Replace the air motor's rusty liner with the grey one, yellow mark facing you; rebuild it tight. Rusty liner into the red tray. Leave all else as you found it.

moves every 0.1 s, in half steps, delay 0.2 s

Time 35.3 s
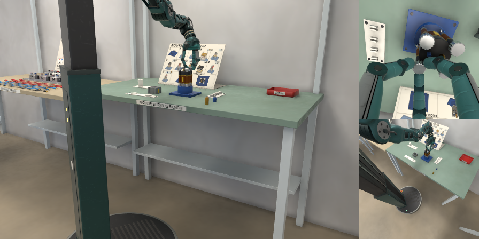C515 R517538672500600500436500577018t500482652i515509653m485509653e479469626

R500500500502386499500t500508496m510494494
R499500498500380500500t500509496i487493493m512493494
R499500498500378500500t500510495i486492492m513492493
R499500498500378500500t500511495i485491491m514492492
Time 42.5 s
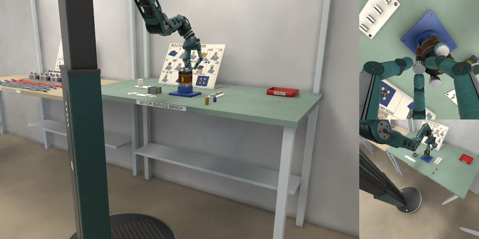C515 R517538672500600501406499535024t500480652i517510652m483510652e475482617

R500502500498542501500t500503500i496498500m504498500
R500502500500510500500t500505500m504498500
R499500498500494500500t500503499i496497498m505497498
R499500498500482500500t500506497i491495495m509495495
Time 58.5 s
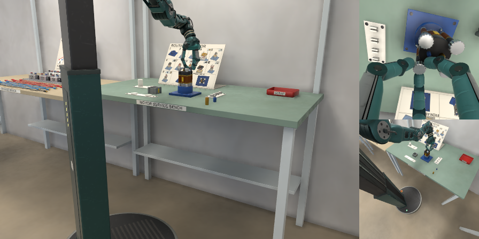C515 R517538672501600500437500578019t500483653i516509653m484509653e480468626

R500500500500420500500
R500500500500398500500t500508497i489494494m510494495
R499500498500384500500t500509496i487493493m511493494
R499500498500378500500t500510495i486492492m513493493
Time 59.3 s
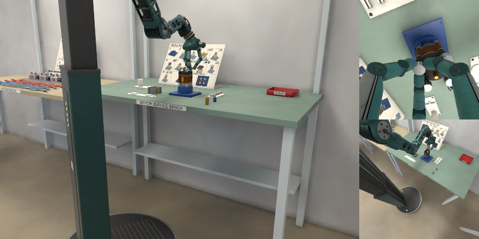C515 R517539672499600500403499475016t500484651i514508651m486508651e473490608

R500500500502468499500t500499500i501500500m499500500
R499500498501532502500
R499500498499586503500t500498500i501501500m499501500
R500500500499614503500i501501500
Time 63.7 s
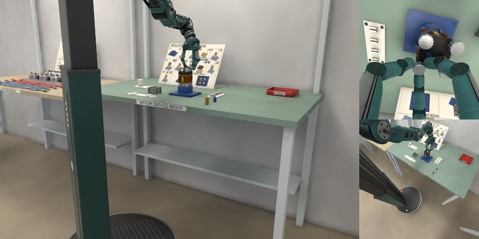C515 R517539672500600500437500578020t500482652i516509653m484509653e480468626

R499502498500408500500
R499500498500392500500t500507497
R499500498500382500500t500509496i488493493m510494494
R499500498502378499500t500510495i487492492m512493493
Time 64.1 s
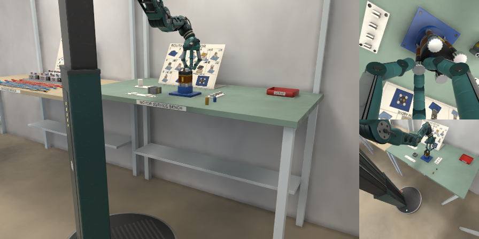C515 R517539672500600500412500548017t500483651i514508652m486508651e476479620

R499500498502378499500i486492492m513493493
R501500497500378500500t500510495
R502498499500390500500t500507497i491494495m509495496
R502498499502436499500t500502499i497498499m503498499
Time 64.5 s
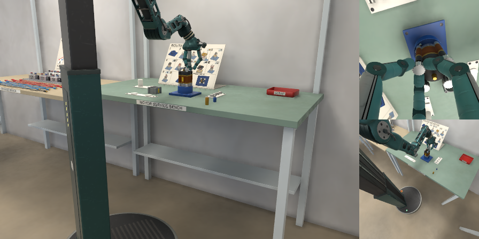C515 R517539672500600500403500477016t500483651i514508651m486508651e473491607

R500498500503494501500t500499500i501500500m499500500
R499500498501556502500t500498500i501501500
R500500500501598502500m499500500
R500498500500620500500
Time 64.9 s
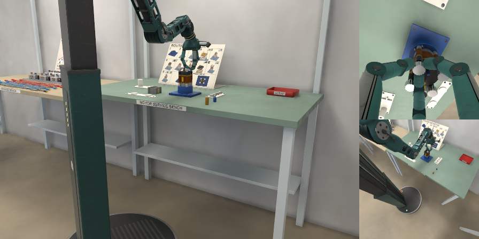C515 R517538672500600500431500428019t500482651i515509652m485509652e474494602

R501496502500624500500m500500499
R501496502497622499500
R501498502497620499500
R501498502499608498500
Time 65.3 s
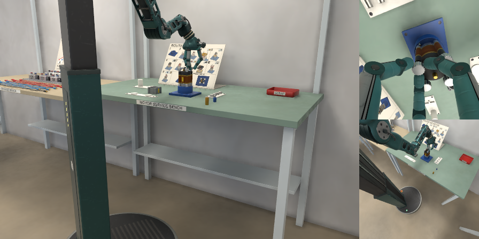C515 R517538672499600501400499495021t500481651i515509652m484510652e473488611

R500500500500596500500
R500502500500574500500t500502501i498499501m501499502
Ri501501501
R502502499500508500500t500503501m502499501
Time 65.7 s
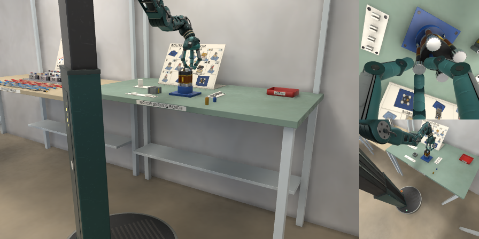C515 R517538672500600500425500566021t500481651i516509652m484509651e478474623

R499502498501494502500t500501499i496498498m503498498
R499500498500478500500t500504497i491495496m506496496
R500500500500446500500t500505496i490494495m508496495
R500500500500416500500t500506497i490494495m509495495
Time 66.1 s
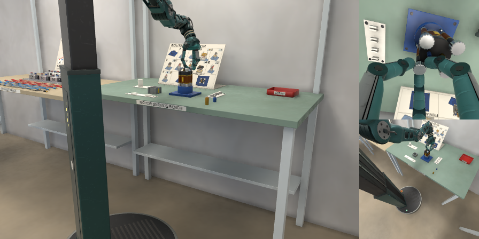C515 R517538672501600500437500578020t500483653i517510653m484509653e480469626

R500498500500396500500t500507497i489494495m510494495
R499498498500386500500t500509496i487493493m511493494
R499498498500380500500t500510496i486492493m513492493
R499496498502378499500t500510495i485492492m513492492
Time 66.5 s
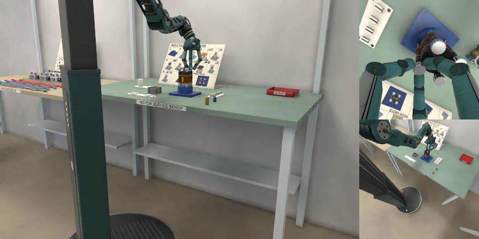C515 R517539672499600500406499535017t500483651i514508652m485508651e475481618

R499496498502376499500
R499498498502380499500
R502498499502416499500m513492493
R502498499
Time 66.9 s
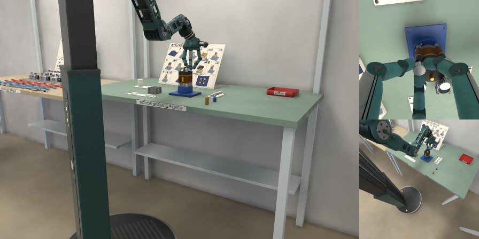C515 R517538672499600500407499463016t500484651i514508652m486508651e473492605

R502498499500492500500
R500496500t500506497i489494494m509494495
Rt500506498i490495495m508494496
hold
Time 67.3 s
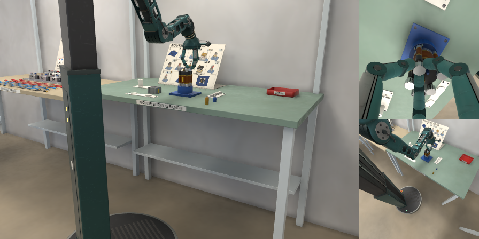C515 R517538672500600500436500424016t500484651i514508652m486508651e474494602

Rm508494496
hold
hold
R499490498500504500500
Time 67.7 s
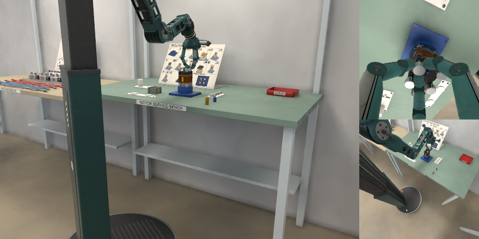C515 R517537672500600500436500424017t500483651i514508652m485508651e474494602

R500476494500510500500
R498468469500520500500m508494496
R496470436500530500500m508494496
R492482399498540501500t500507496i490494494m509493495
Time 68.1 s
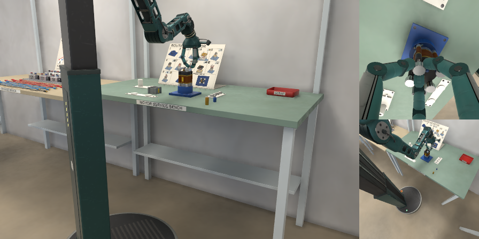C515 R517535672500600500433500426017t500483651i514508652m485509652e474494602

R489494379498544501500t500508496i488494494m510492494
R490524375498548501500t500510495i487493493m512491493
R491554385498554501500i486492492m512491492
R494586411498558501500m512491493
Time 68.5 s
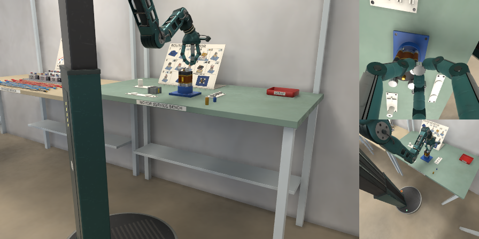C515 R515531654500600501417501445016t500484651i514508651m485508651e470500592

R495608441498556501500m512491493
R497622467498552501500t500509496i488493493m510492494
R497622486500546500500i487493493m511491494
R499604496499538498500t500510495i486493492m512491493
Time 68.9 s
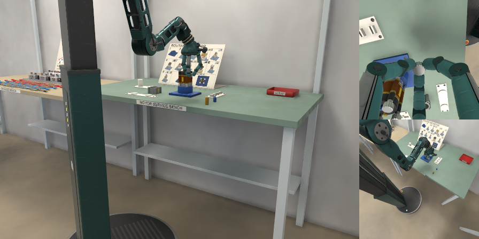C515 R514543637500600501403500476016t500484651i514508651m486508651e463506578

R500578500499530498500m512491493
R501550502500518500500m512491493
R500530500t500509496i488494494m510492494
R500514500t500504499i495497498m504497498
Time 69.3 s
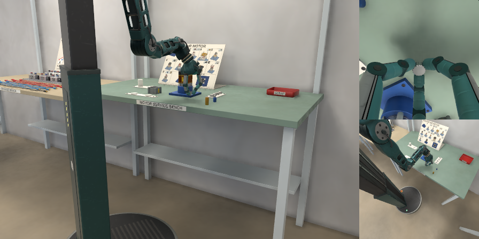C515 R514568634500600500400500508016t500484651i514508651m486508651e462506579

R500506500t500499500i501500500m499500500
Rt500499500
Rt500498500i501501500m499501500
Rt500498500i502501500m498501500
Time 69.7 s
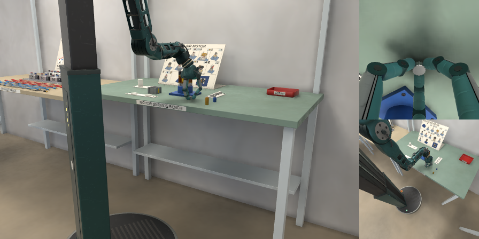C515 R514572634500600500401500511018t500483652i515508652m485509651e463506579

Rt500496500i504502500m496502500
Rt500494500i506503500m495503500
Rm495503501
Rt500496501i504502501
R500496500500502500500
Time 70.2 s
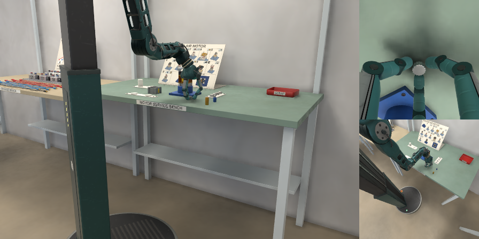C515 R514572634500600500401500511025t500479652i518510652m482511652e463506579

R500484500
R500468500500504500500
R500438500500508500500
R501408502500514500500t500503500i497498500m502499500
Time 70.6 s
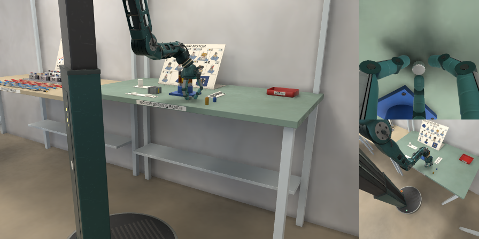C515 R514571634500600500401500512035t500474652i522513653m478513652e463506579

R497384509500518500500t500502499i497498499m503499499
R494376519500520500500t500506498i492495497m508495497
R484380541500522500500t500501500i499499500m501500500
R477392565498522501500t500504499i495497498m505497498
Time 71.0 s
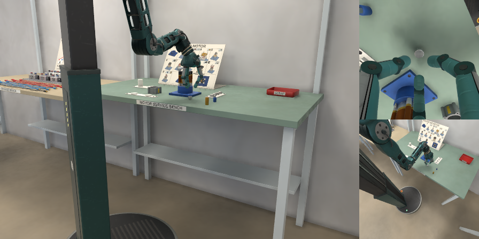C515 R514554634500600501402500521031t500476652i520512652m479512652e463506581

R466426594498522501500t500499501i502501501m498501501
R460460613499520503500t500502499i497498499m503499499
R458486615499518503500t500506498i492495497m508496497
R462494601500516500500t500499501i502501501m498501501
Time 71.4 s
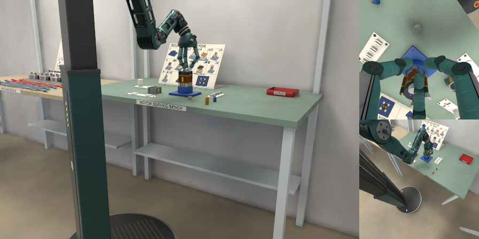C515 R509533646501600501407500535022t500479651i516509651m483510651e467499596

R474500572500512500500i505503502
R484504541502508499500m494503503
R493504517503504501500
hold
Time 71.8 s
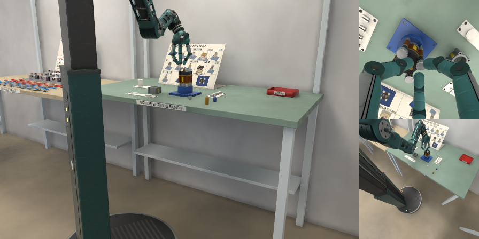C515 R502531667500600499411501546022t500479652i516509651m484509651e467488613

hold
R502500499500500500500
hold
hold
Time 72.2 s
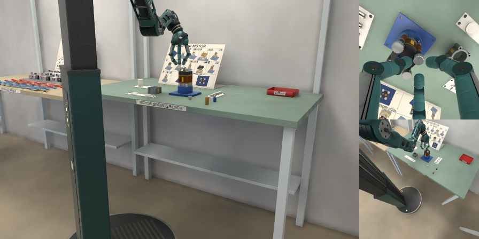C515 R501532669500600500412500547027t500478652i518511652m481511653e467487615

R502512499500502500500
R502526499500504500500
R502534499500506500500
R500530500t500503500i498499500m503498500
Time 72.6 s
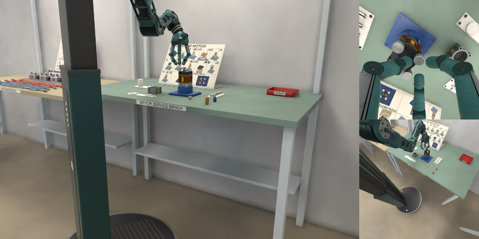C515 R501532669500600500412500548027t500478652i518511652m481511653e467487615

R500520500500500500500t500505500i496498500m505497500
R500510500500496500500t500505500
R500502500500492500500t500501499i499499499m502499499
R499500498500484500500t500504498i494497497m507496496
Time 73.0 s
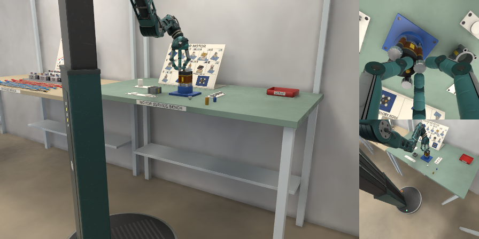C515 R501538669500600500413500550022t500481652i517510652m483510653e467487615

R499500498500446500500t500509496i488493494m513493493
R499500498500404500500t500509495i487493493m513492492
R499500498500380500500t500509495i486492492m514492492
R499498498502374499500t500510495i486492492m514492492
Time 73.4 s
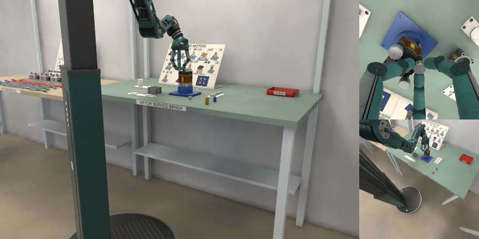C515 R501539669500600500409500542018t500483652i515509652m485509652e466489612

R499498498502374499500
R501498497502382499500t500507497i490494495m511494494
R502496499502428499500t500502499i496498498m504498498
R502494499502486499500t500499500i501500500m499500500
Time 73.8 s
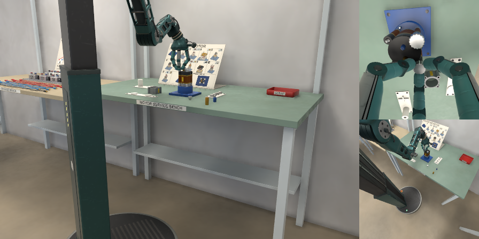C515 R501539669500600499413499451016t500484651i514508651m486508652e465498600

R502494499501552502500t500499500i501501500
R500496500501598502500t500498500i501501500m499501500
R500498500500622500500
R499500503499628498500
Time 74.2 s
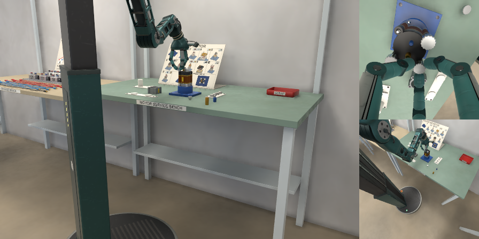C515 R501538669500600500423500437020t500482651i516509651m484509652e465499598

R501502502499628498500
R501504502500618500500t500500501i499500501m502499500
R502502499498574501500t500502501i497498501m503498500
R502500499498526501500t500503501i501501501
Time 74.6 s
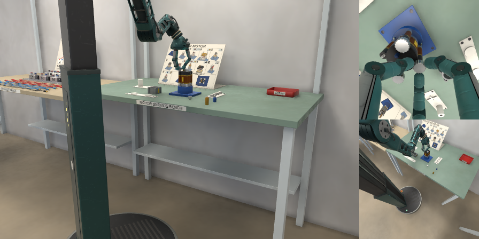C515 R501538669500600501402500519022t500481651i517510652m483510652e465492609

R500500500498498501500t500501499i496498498m503498498
R500500500500484500500t500504497i491495495m508496496
R500500500500444500500t500506496i488493493m510494494
R499500498500402500500i490494494m509495495
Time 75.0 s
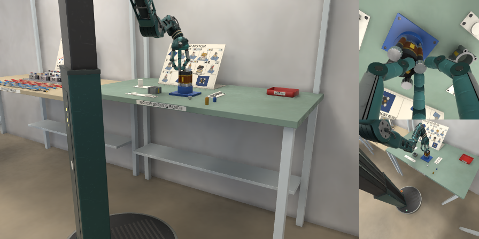C515 R501538669500600500413500549019t500483653i517510653m485509652e467487614

R499500498500378500500i489494494m509495495
R501498497502374499500t500507497i488493494m510494494
R501498497502374499500t500508496i487492493m512493493
R501498497502382499500t500509496i486492492m513492492
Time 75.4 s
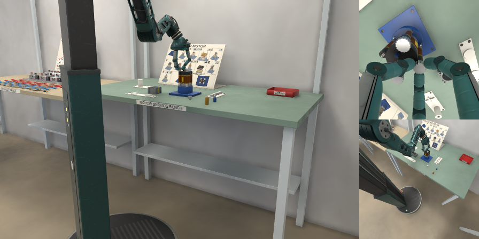C515 R501539669500600499400500493017t500484651i515509652m486508651e465494606

R502498499502424499500
R502498499502468499500
hold
hold
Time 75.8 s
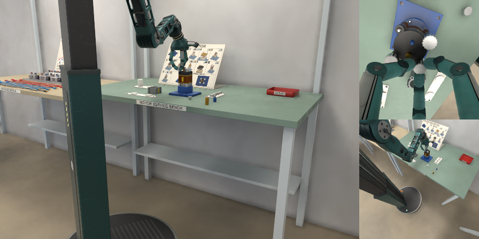C515 R501539669500600500433500426016t500484651i515509651m486508651e466499597

R502496499501506502500t500506497i490494495m510494495
R502494499501520502500t500502499i496498498m503498498
R501494497500558500500t500499500i501500500m499500500
R499496498498598501500t500499500i501501500
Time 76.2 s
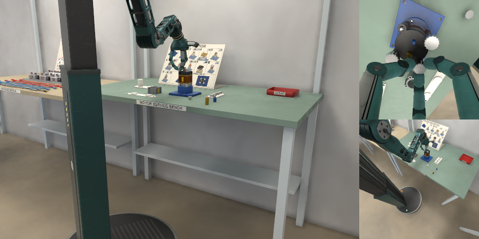C515 R501539669500600500434500425016t500484651i515509652m486508651e466499596

R498498501498622501500t500498500i502501500m500500499
R501500502500628500500
R501502502499626498500
R501504502499618498500t500500501i499500501m498501501
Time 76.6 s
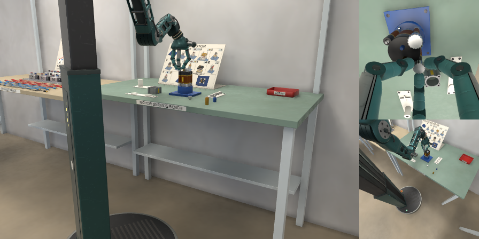C515 R501538669499600500403499474020t500482651i516509652m484509652e465496603

R502502499497574499500t500502502i497499501
R502500499498526501500t500502501m498501501
R500500500500498500500t500500499i497498498m502499499
R500500500500484500500t500504497i491495495m509495496
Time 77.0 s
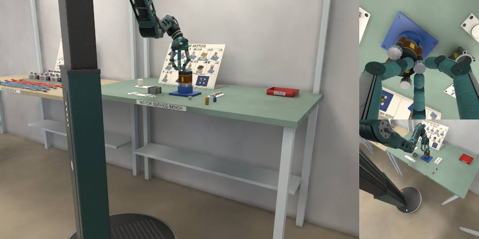C515 R501538669501600500412500548022t500482652i517510653m483510652e467487614

R500500500500444500500t500507497i489494494m511494495
R500500500501402502500t500505498i491495496m507496497
R500500500501378502500t500505497i490494494m508496496
R499500498502374499500t500506497i488493494m509495496
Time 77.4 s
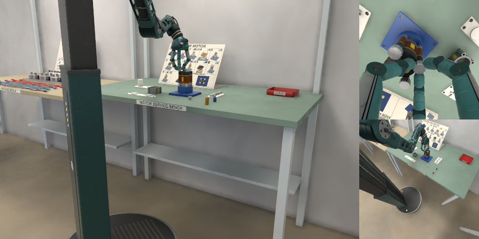C515 R501539669500600500406500535017t500484651i515509652m485508651e466489612

R499500498502374499500t500508496i487492492m511494494
R502500499502384499500t500506497i490494494m509495495
R502496499502430499500t500502499i497498498m503498498
R502494499502486499500t500499500i501500500m499500500
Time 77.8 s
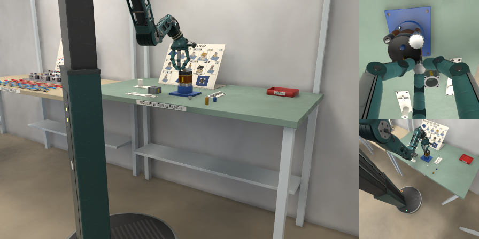C515 R501539669500600500408500461016t500484651i514508652m486508651e465498600

R500496500500552500500t500499500i501501500m499501500
R500498500498598501500t500499500i501501500
R500500500500622500500
R500500500500626500500
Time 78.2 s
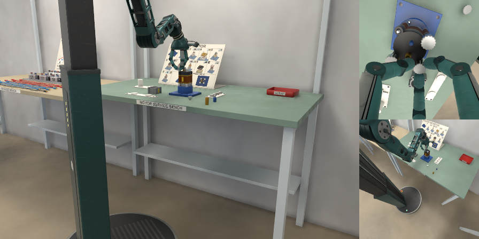C515 R501538669500600500428500431019t500483651i516509652m484509651e465499598

R500502500500628500500
R501502502497618499500t500500502i499499501m497501502
R502502499497574499500t500502502i497498501
R500500500t500498501i499500500m499500501
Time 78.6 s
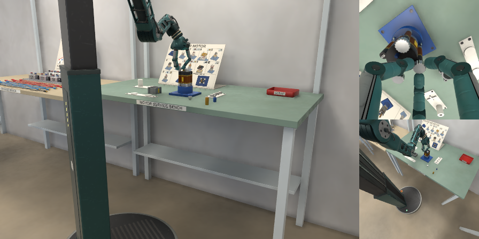C515 R501538669499600501400499507021t500482651i516510652m484509651e465492609

R500502500500498500500t500503498i494496496m506496497
R500500500500484500500t500505497i491495495m509495496
R500500500501444502500t500506496i490494494m509495495
R500500500501402502500t500506497m508495496
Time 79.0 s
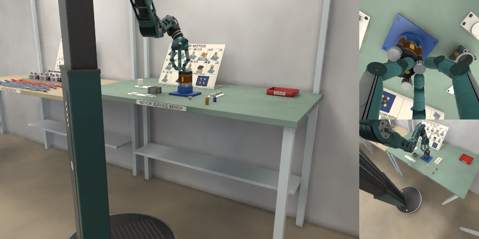C515 R501539669500600500413500548020t500482652i516509652m483510652e467487614

R500498500500378500500i490494494m508495496
R500498500501374497500t500507497i488493494m509495495
R500498500502374499500t500508496i487492493m511494494
R502498499502382499500t500509496i486492492m512493494
